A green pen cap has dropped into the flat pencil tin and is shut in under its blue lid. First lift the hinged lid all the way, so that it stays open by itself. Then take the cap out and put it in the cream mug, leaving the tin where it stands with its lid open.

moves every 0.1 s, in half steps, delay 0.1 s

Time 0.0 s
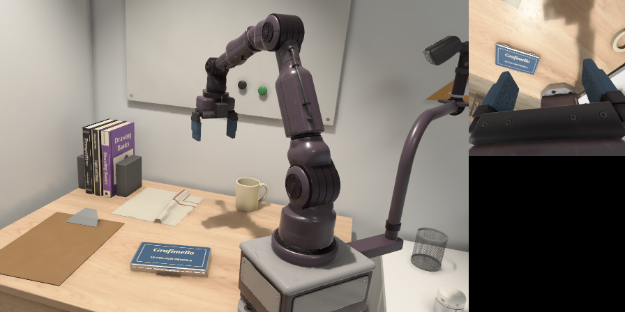C518 R492572521500600500589500546094e525499458

hold
R496504491500502500500
R491508477500504500500
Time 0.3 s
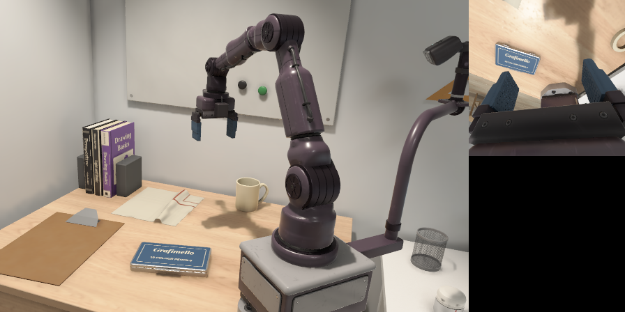C518 R492572521500600500589500546094e525499458

R483516456500508500500
R475524438500512500500
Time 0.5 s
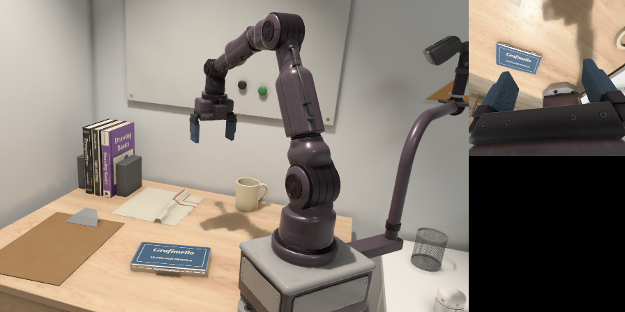C518 R491573518500600500590500544094e525499457

R470530422500516500500
R469532414500516500500
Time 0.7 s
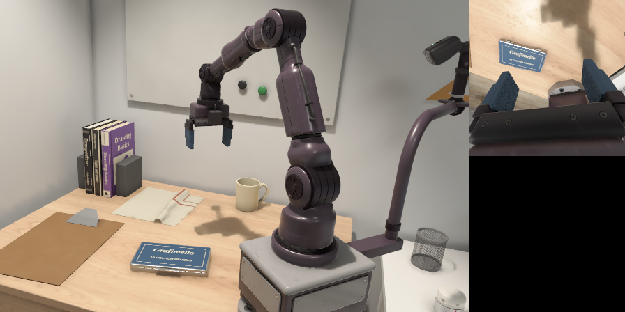C518 R488576511500600500592500540094e525497454

R466534411500516500500
R466534411500518500500
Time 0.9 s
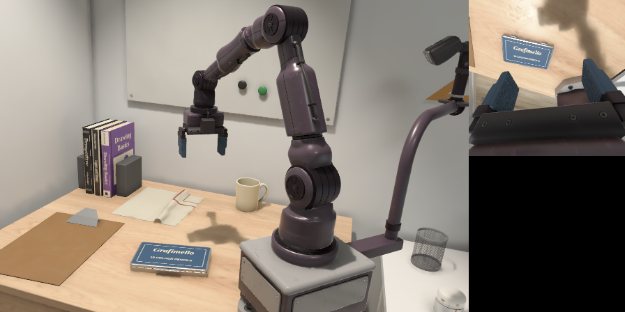C518 R485580501500600500594500534094e525496450

R466534411498518500500
R466534411498518500500
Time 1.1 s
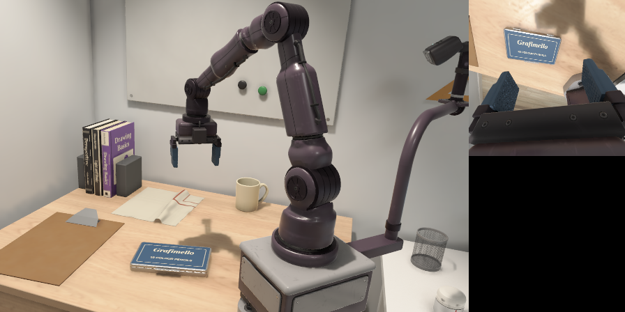C518 R480585489500600500597500526094e524494445

R466534411500516500500
R466534411500516500500
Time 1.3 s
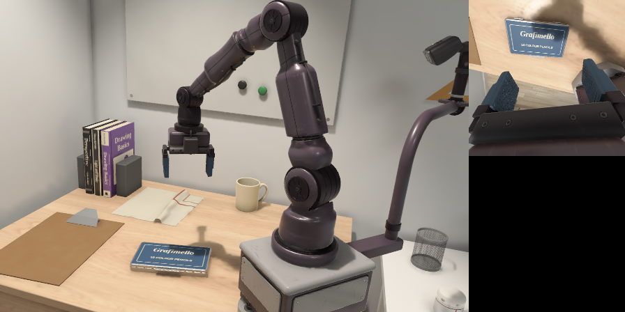C518 R477587482500600500598500521094e524494444

R468538412500518500500
R469546416498520500500
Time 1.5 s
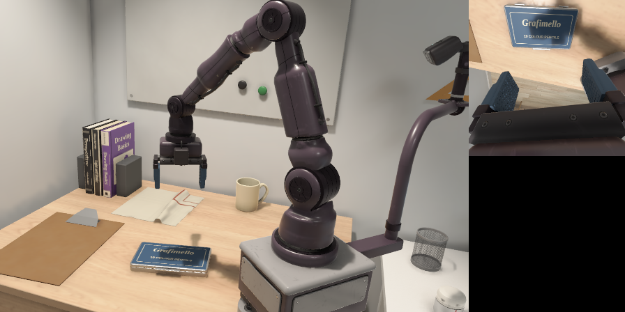C518 R474591473500600500599500515094e522494442

R471554424498520500500
R475562436500518500500
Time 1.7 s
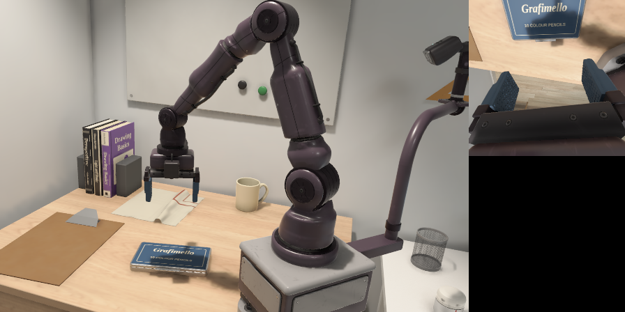C518 R471597464500600500600500508094e520495440

R482570453500514500500
R489574467500512502500
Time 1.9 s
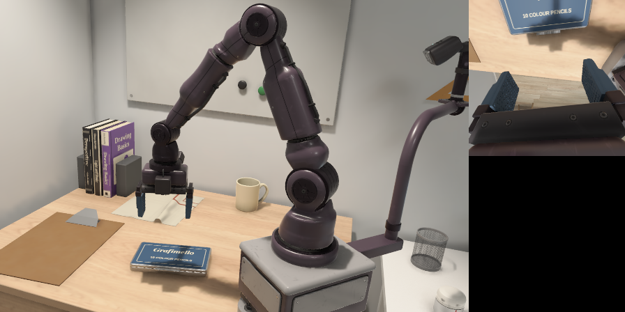C518 R468603457501600500600499502094e515496440

R495566483500508502500
R496550493498506500500
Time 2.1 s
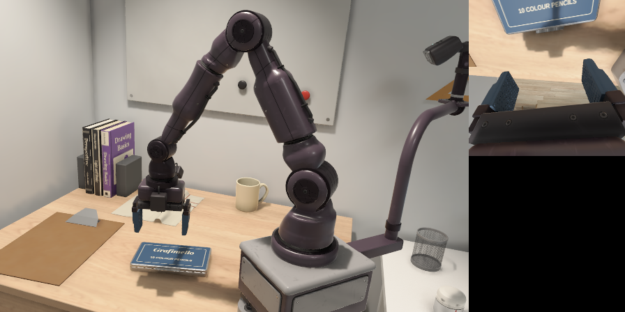C518 R467611454500600501600500498094e508499441

R498530498498504500500
hold
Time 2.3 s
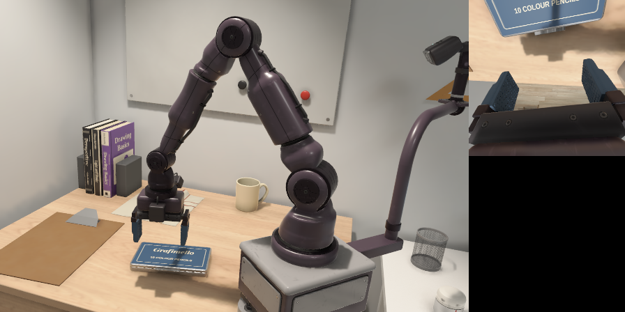C518 R467616454500600500600500496094e504502443

R500502500
hold
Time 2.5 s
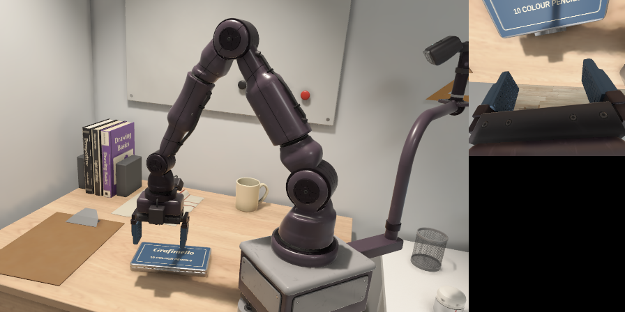C518 R467617454500600500600500495094e503503443

R502500500500500500482
R502512502
R505534503
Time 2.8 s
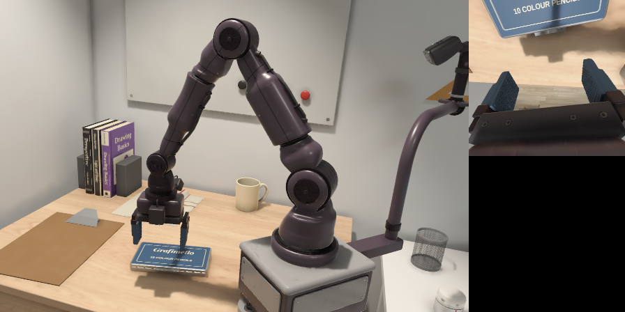C518 R467617454500600500600500495086e503503443

R507556503
R509570504
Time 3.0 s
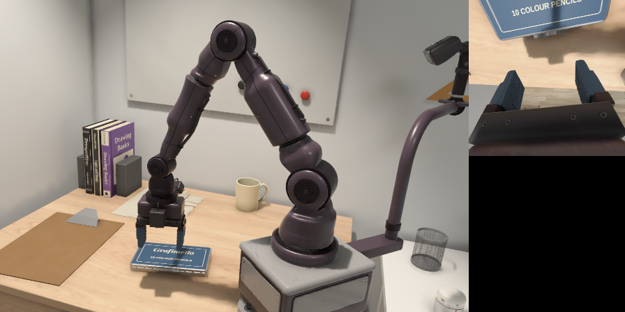C518 R467620454500600500600500495076e501505444

R509574506500502500500
R509568506
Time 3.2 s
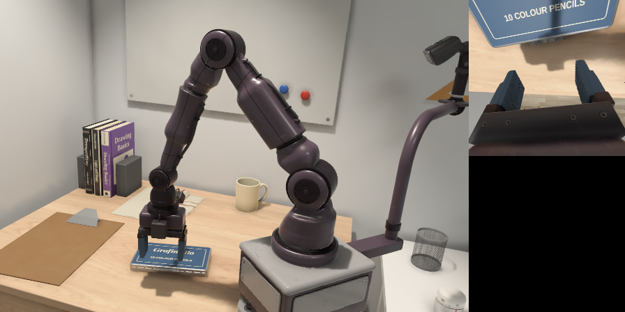C518 R468628455500600500600500495076e495509446

R507552507
R504538507
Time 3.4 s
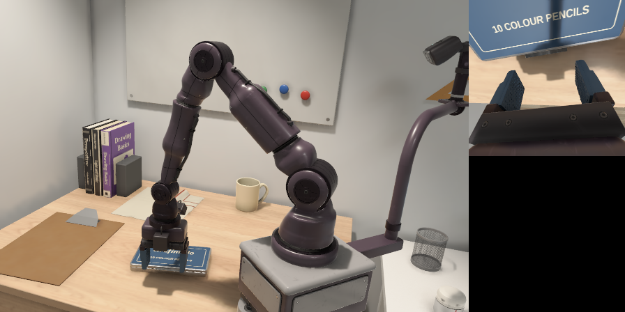C518 R469635455500600500600500494076e491515448

R502522508
R501510504
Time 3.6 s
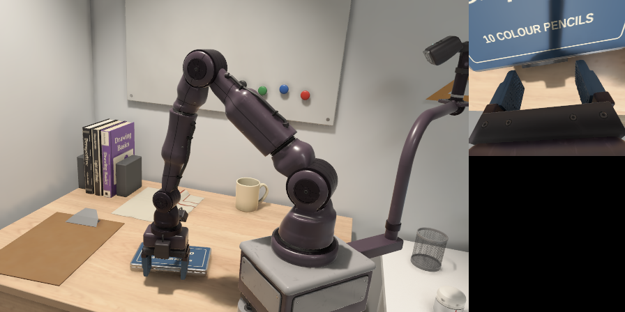C518 R470640456500600500600500495076e488518450

hold
hold
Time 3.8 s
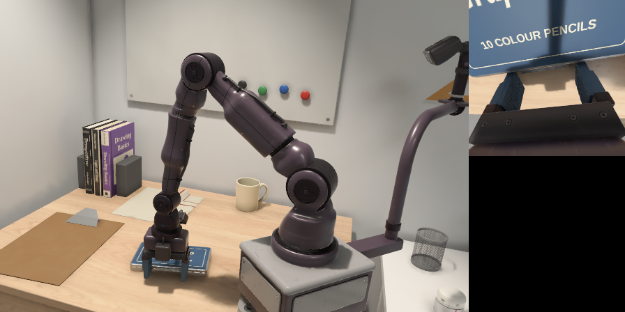C518 R470641457500600500600500495076e487519451

R500498500500500500460
R500498500500500500460
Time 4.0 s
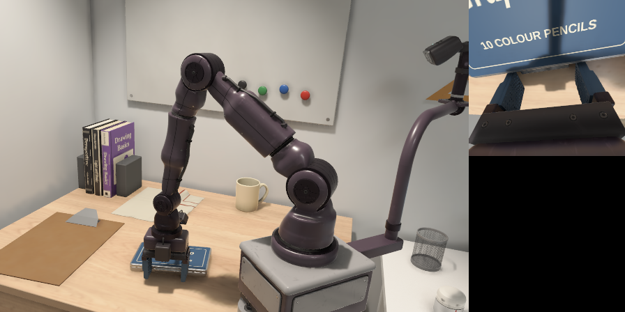C518 R470641457500600500600500495076e487519451

R500500500500500500460
R500500500500500500490
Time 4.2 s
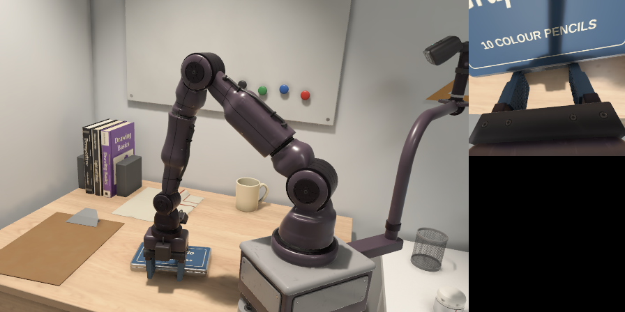C518 R470641457500600500600500494059e488519451

R500500500500500500490
R500500500500500500490
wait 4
R501430526500500500508
R502368553
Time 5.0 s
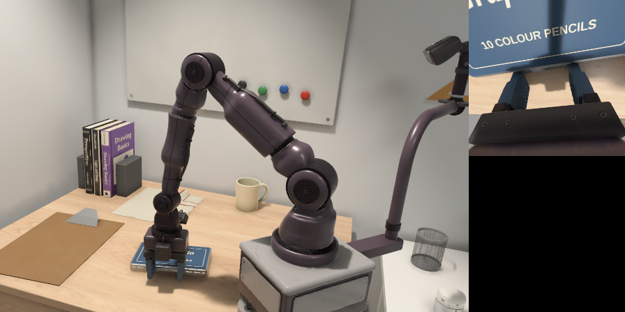C518 R470641457500600500600500494059e488519451

R504374562500500500508
R505422556
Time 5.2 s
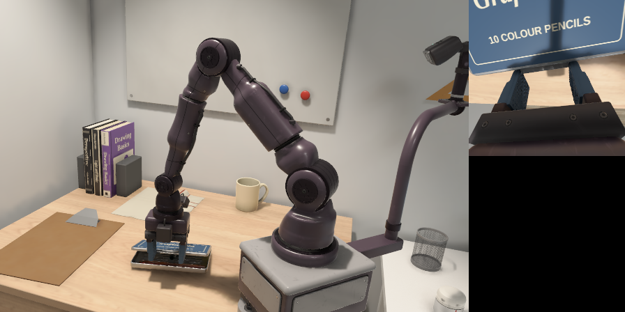C518 R470624464500600500600500494060e502506451

R503462536
hold
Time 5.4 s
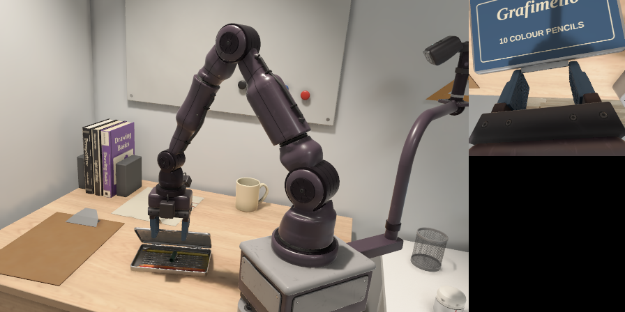C518 R470618468500600499600500495060e505505451

hold
hold
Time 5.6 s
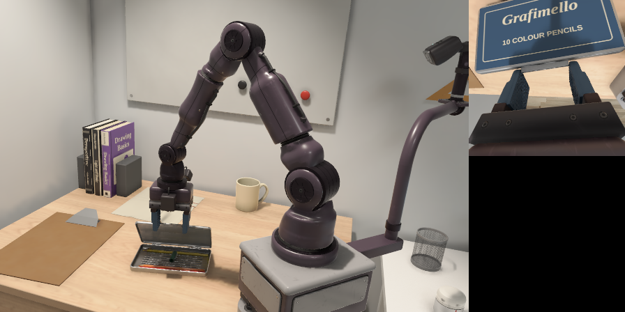C518 R471617470500600499600500495060e506504451

R501492516502500500509
R503482534
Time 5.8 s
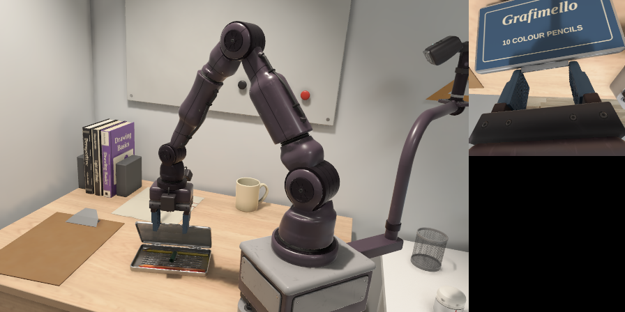C518 R471617470500600500600500495060e506504451

R504478552
R504480562
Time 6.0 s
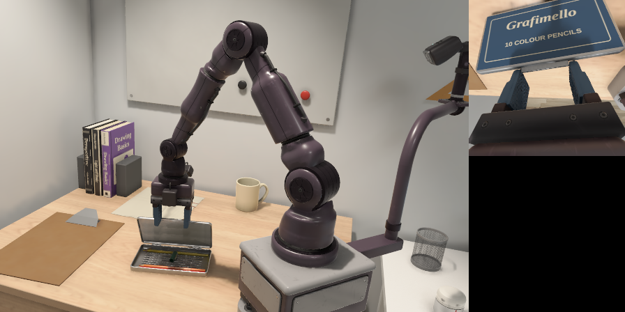C518 R471614474500600500600500495060e507504452

R503488569
R504496571
